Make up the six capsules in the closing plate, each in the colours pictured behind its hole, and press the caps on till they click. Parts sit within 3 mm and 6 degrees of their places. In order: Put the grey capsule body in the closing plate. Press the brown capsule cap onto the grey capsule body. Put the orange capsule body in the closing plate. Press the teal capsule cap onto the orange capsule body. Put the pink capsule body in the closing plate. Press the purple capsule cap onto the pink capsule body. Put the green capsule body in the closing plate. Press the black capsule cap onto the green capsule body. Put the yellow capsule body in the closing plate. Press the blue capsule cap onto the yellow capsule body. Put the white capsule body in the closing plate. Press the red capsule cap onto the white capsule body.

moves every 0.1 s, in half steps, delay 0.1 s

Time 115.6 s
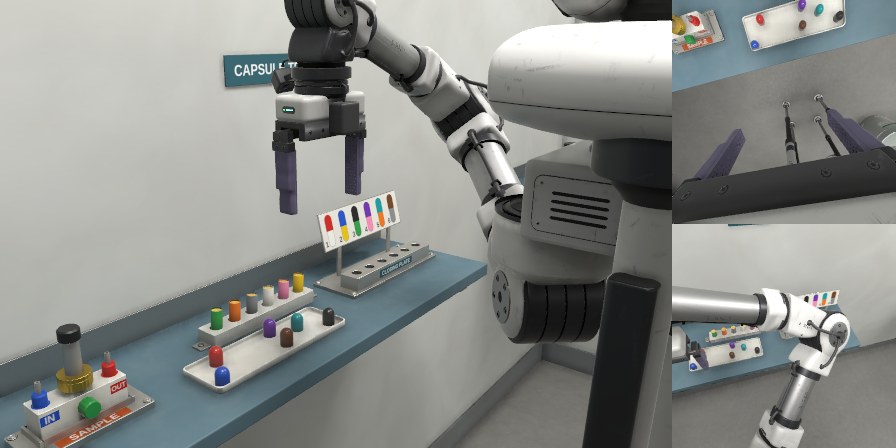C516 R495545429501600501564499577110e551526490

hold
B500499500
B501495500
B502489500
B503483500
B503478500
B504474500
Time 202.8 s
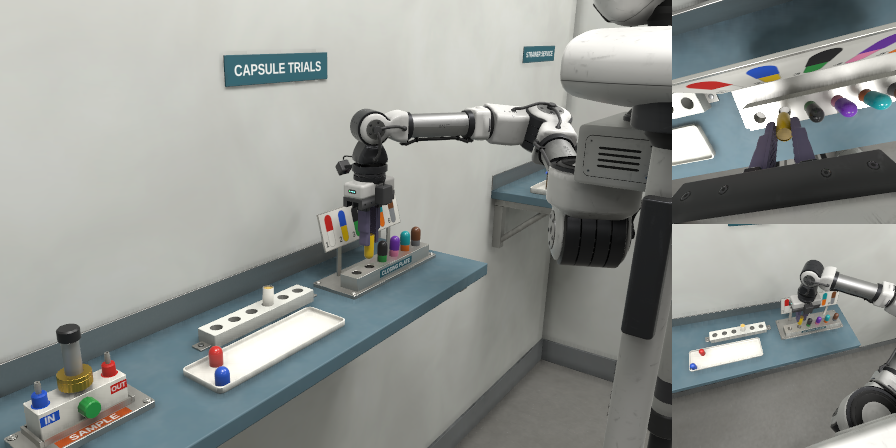C516 R517597541501600499563500578019e606541558

R500536500
R500532500
R500522500500500500508
R500512498
hold
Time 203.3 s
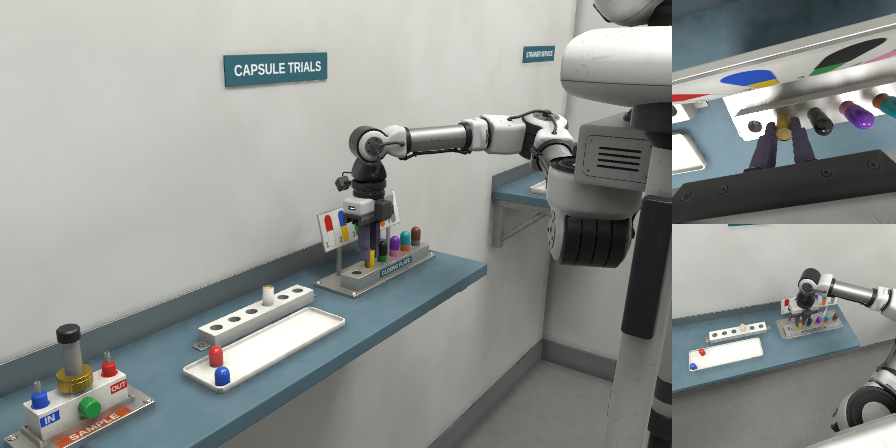C516 R517605542502600498563500578019e605545559

hold
hold
hold
R500484502
R500466500500500500504
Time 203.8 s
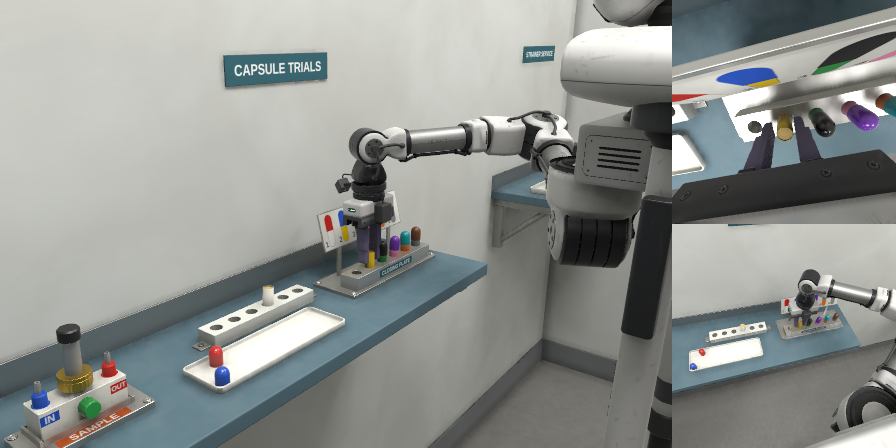C516 R517605541502600498563500578027e605545559

R498448492
R492440480
R477450454
R465468428
R457486413
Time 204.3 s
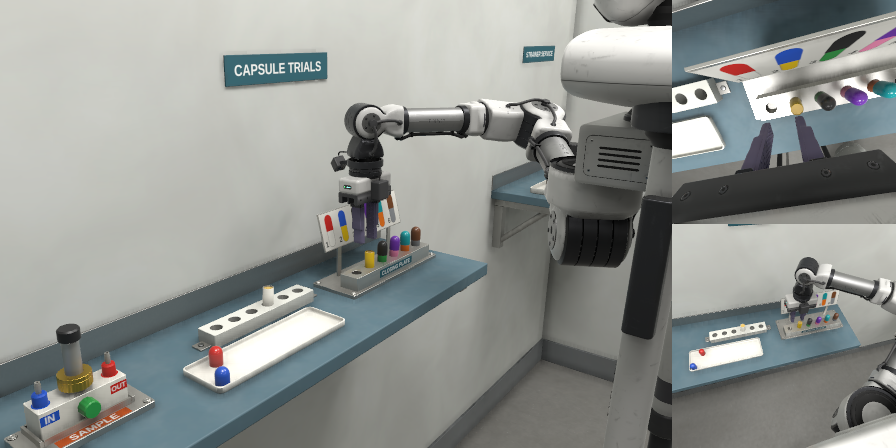C516 R514592534502600499563500578031e602539557

R451500407e424496497
R449506407500500502500e414516499
R447510407e410514493
R445512409
R445514409
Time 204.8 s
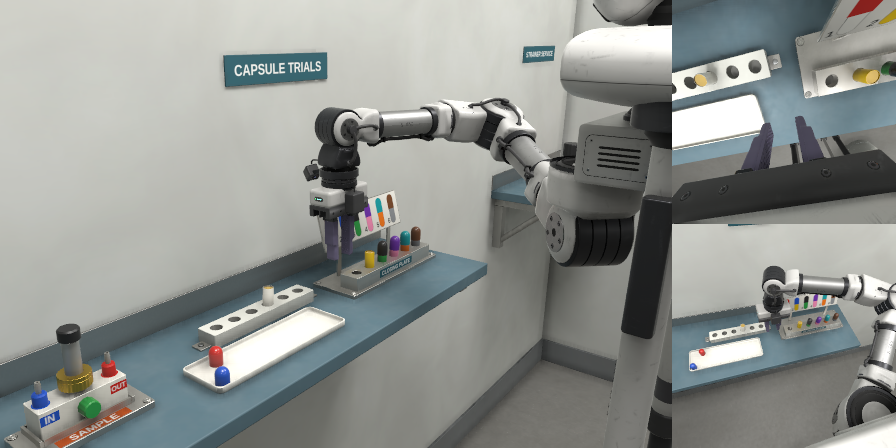C516 R501593509501600499563500578031e581538556

R445516409
R445516411
R445514411
R443516411
R443516411502500502500
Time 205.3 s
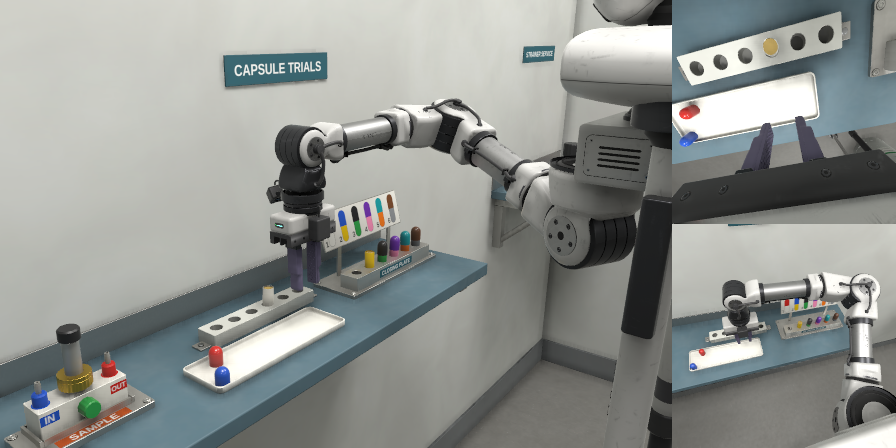C516 R486597484501600499563500578031e556537546

R443518411
R443518411
R443518413
R443518413
R445520415
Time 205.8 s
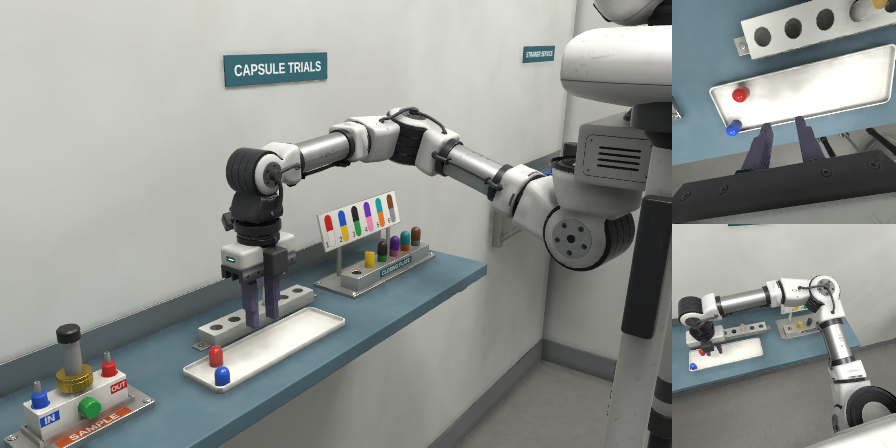C516 R470601460501600500563499578031e533540529

R451520425
R457518439
R471514458
R484512476
R492506490
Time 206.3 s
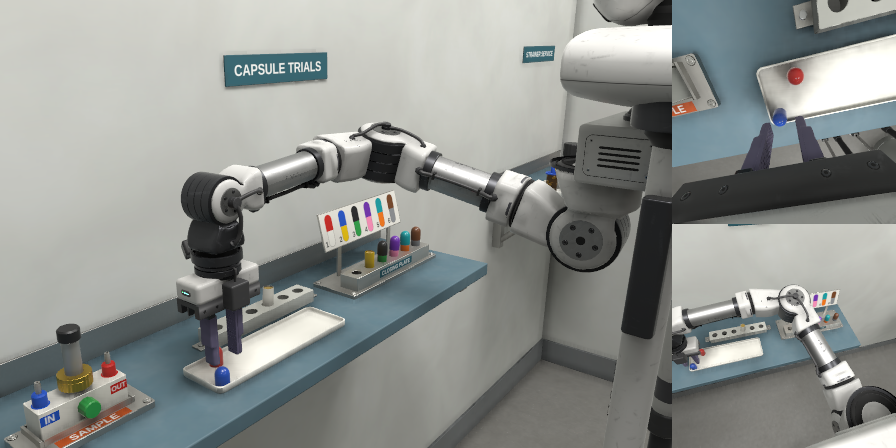C516 R459606443500600500563500578031e519544512

hold
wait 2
R500508500
R500516500
R500526500
R498532500
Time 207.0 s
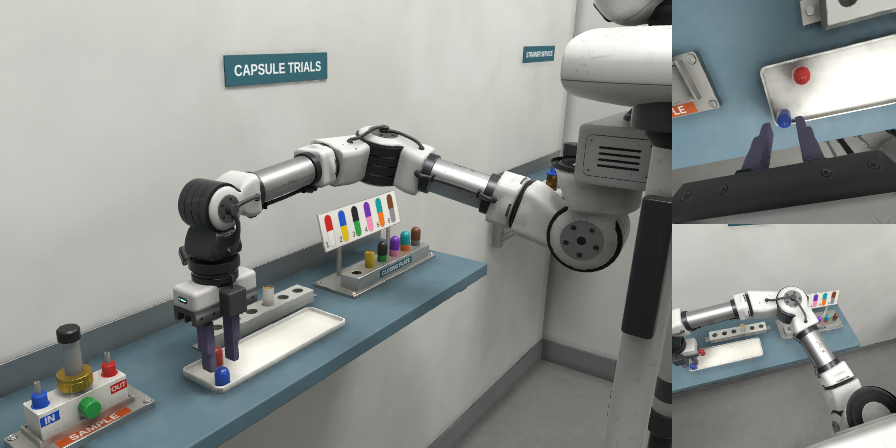C516 R459608442500600500563500578031e518546511

R500528500
R500518500
hold
R500502500
R500500500500500500487
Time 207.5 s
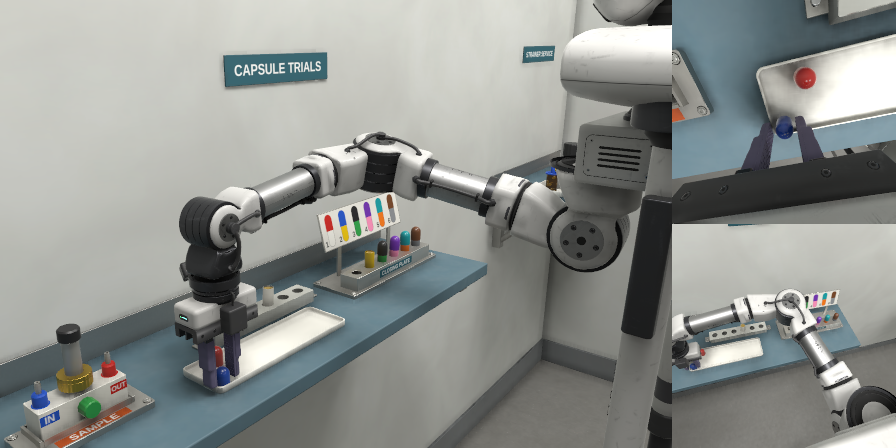C516 R459614442500600500563500578031e518548511

hold
hold
R500502500
hold
hold
R500484500500500500496
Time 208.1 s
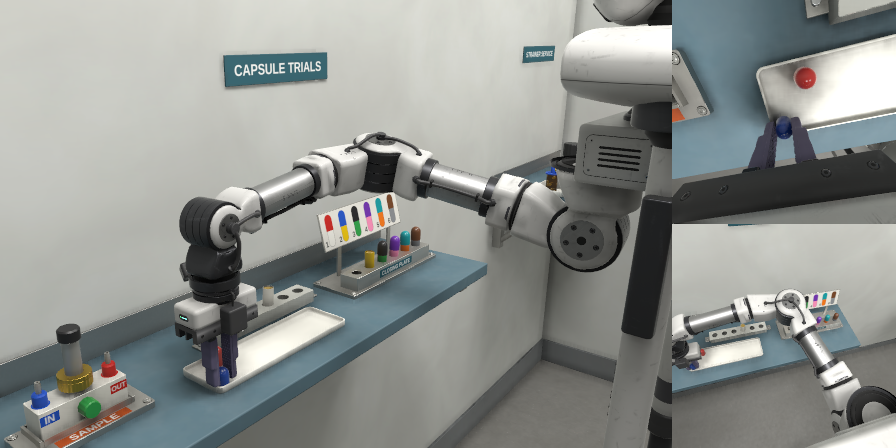C516 R459614442500600500563500578020e518548511

R502466504
R516450522
R531442544502500502500
R545446565e553456559
R557458579502500502500
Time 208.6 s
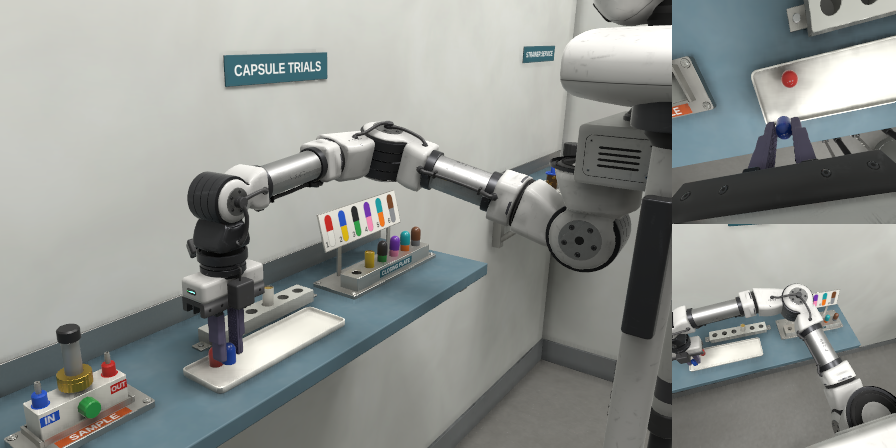C516 R462604447499600500563500578020e522543515

R563470585504500504500e567488579
R563478589504500504500e569508581
R561484593504500504500e577506577
R561486593504500504500
R559488593506500504500
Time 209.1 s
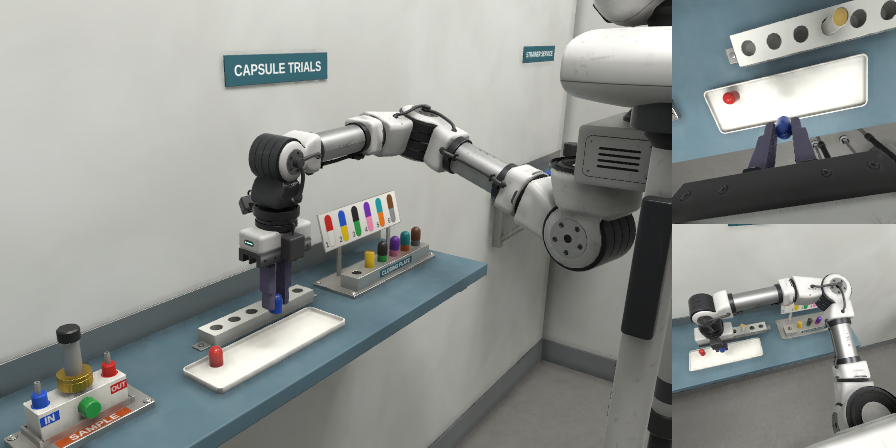C516 R478596470495600503563501578020e541539537

R557490595506500506500
R557492595506500506500
R559494595506500506500
R557496595506500506500
R555498597506500506500
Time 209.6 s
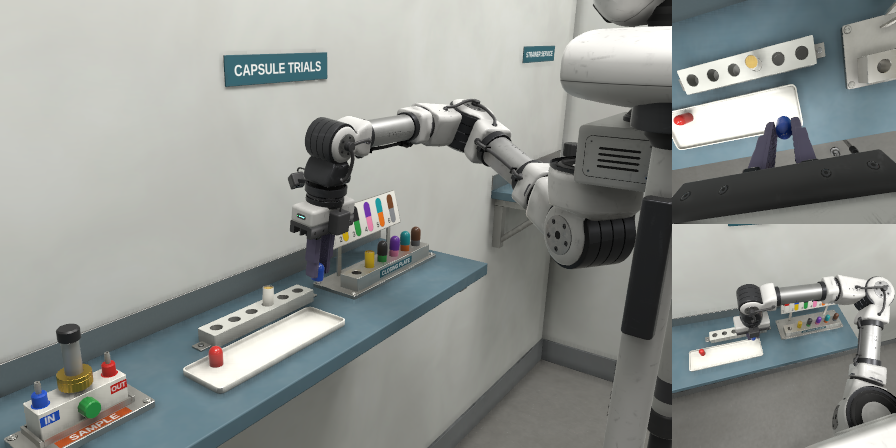C516 R494594496489599508563500578020e568538552

R553498597504502504500
R553498599504502504500
R553498599506500504500
R553500595506500504500
R547500585504500504500
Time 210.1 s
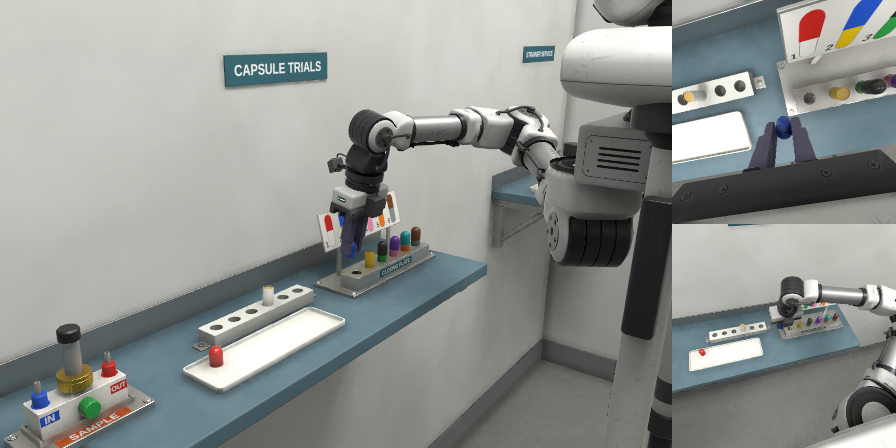C516 R508593523484598512563500578020e598543559

R541500572
R529500552502500502500
R518500532
R508500514502500500500
hold
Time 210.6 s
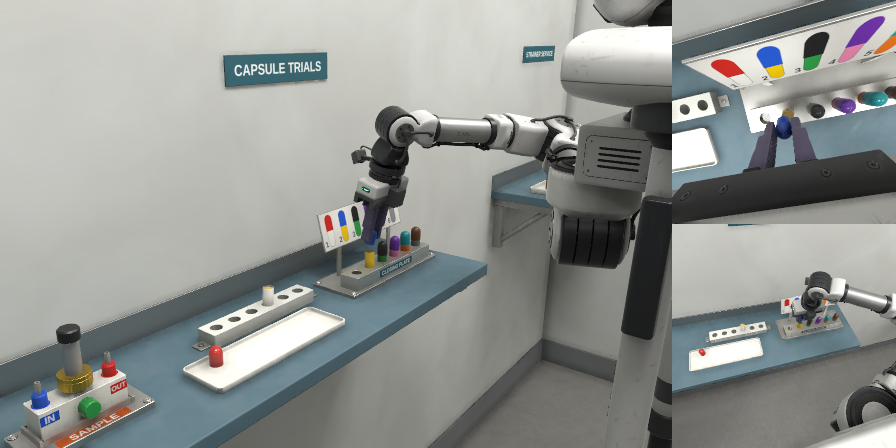C516 R518593540482597514563500578020e615548558

hold
R500510498
R500520498
R500522500
R500518500
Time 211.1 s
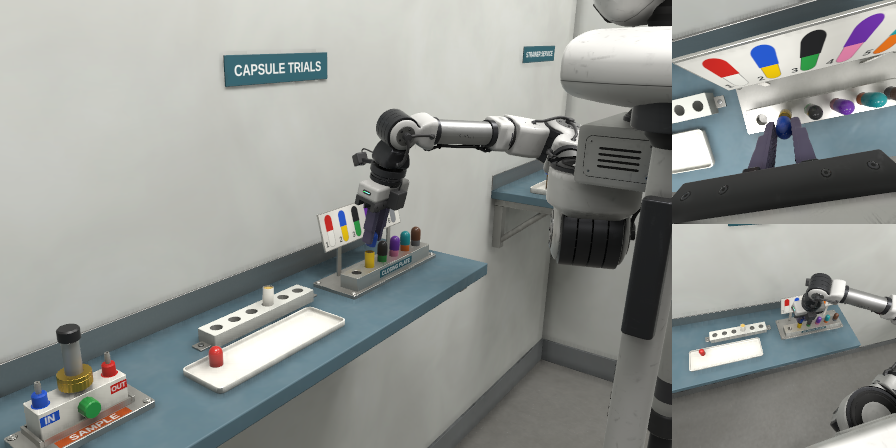C516 R518595540482597515563500578020e615548558

R500512500
R498506502
R496502504
R496502504
R494502504
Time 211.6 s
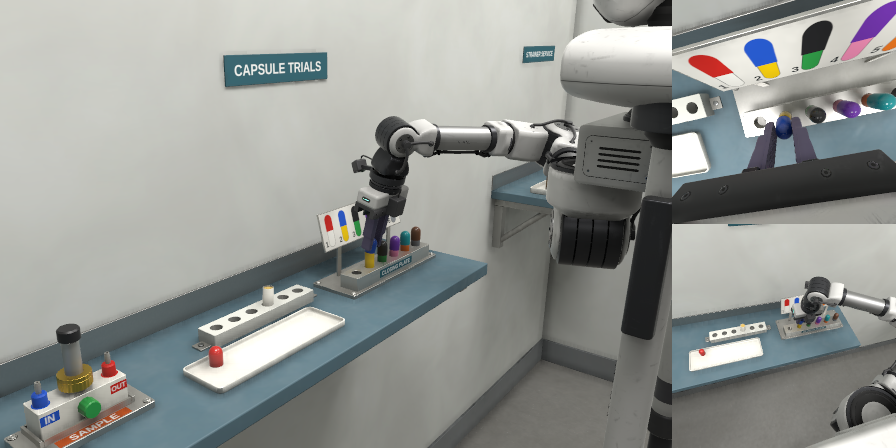C516 R518598541482597515563500578021e615550558

R494502504
R496502502494500492500
R496506502488500486500
R498508500484500482500
R502508500484500482500
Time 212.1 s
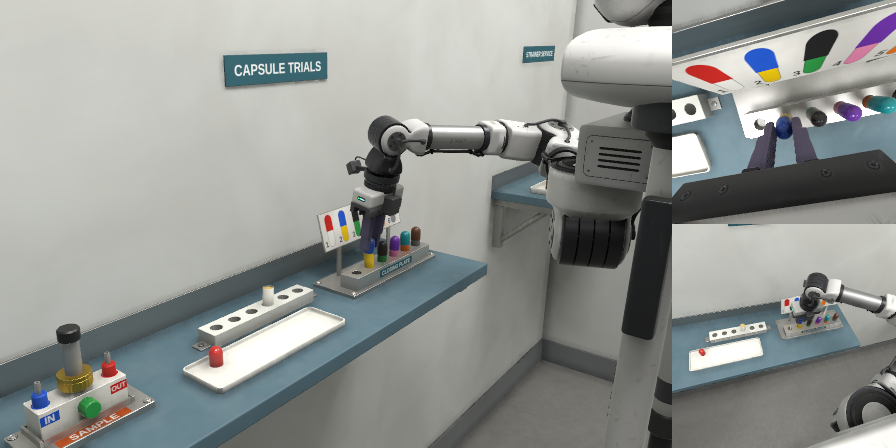C516 R517599541488599510563500578021e611550559

R502506500490500488500
hold
hold
hold
R502508500496500494490
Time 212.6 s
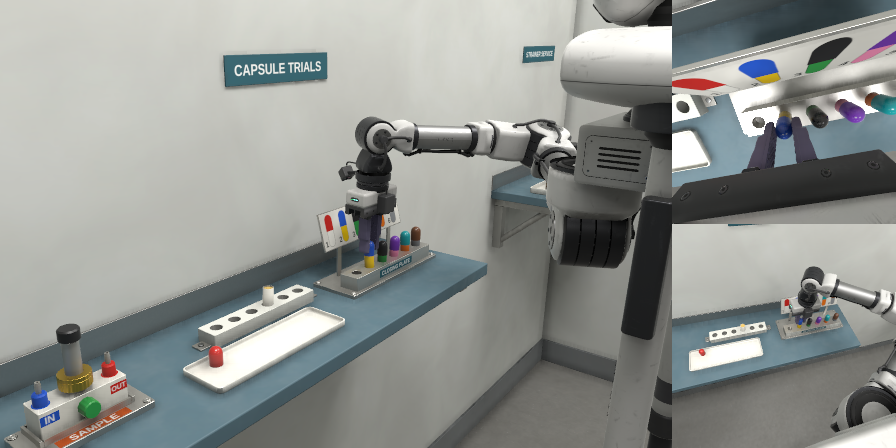C516 R517600541496600503563500578021e607550560

R502516498494500490500
R500520498
R500520498498500498500
R502522498
R502528498
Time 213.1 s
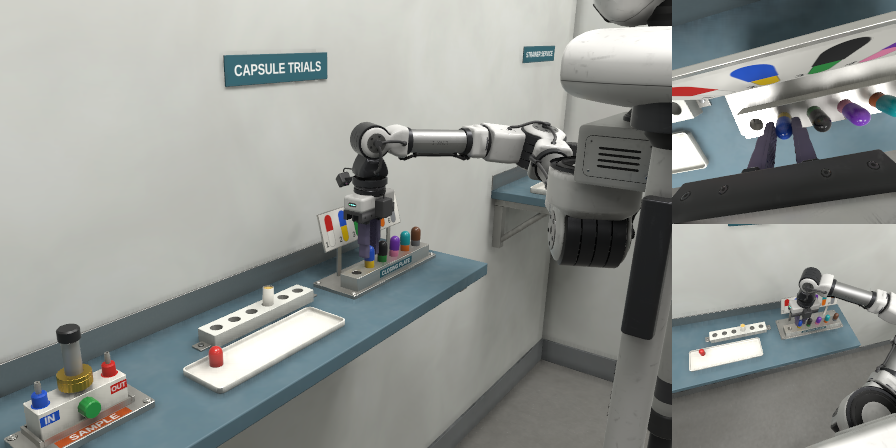C516 R517603541501600500563499578021e605551560

hold
hold
R500514500498500500500
R500504500498500500510
R500502498500500500508
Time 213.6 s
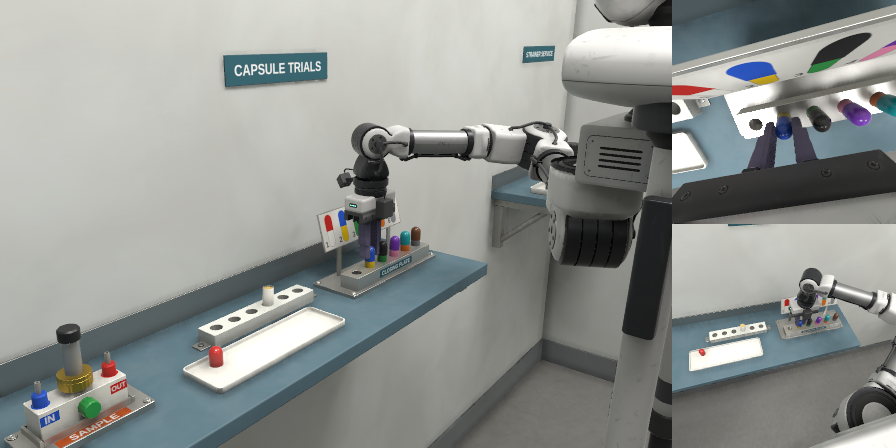C516 R517603541500600500563500578021e606551560

hold
hold
R500500500
hold
hold
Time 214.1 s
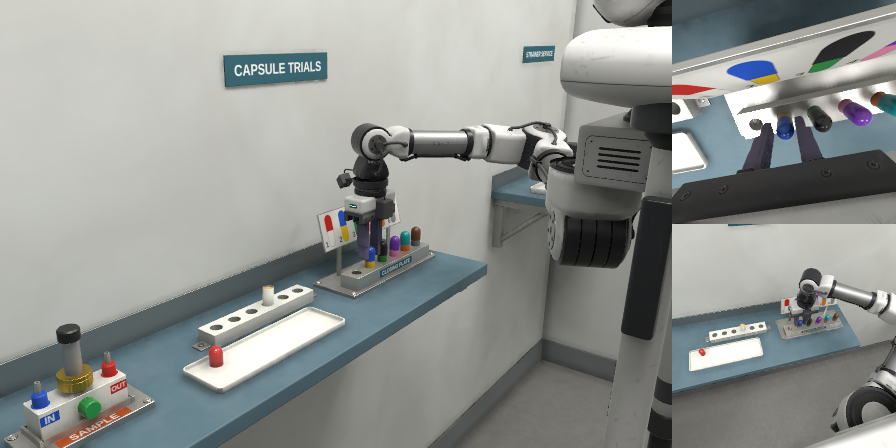C516 R517603541500600500563500578029e606551560

hold
hold
R500488500
R500472498
R498454496
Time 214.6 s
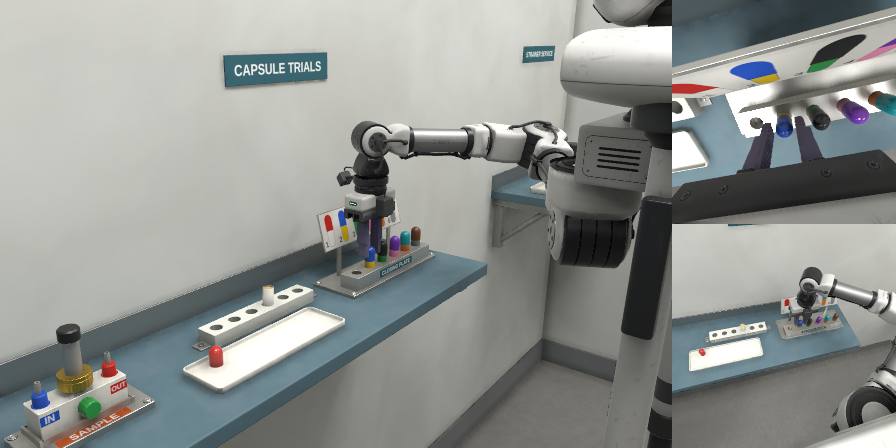C516 R517601541500600500563500578029e606551560

R494448490
R478462472
R461484454
R441502443
R427514439
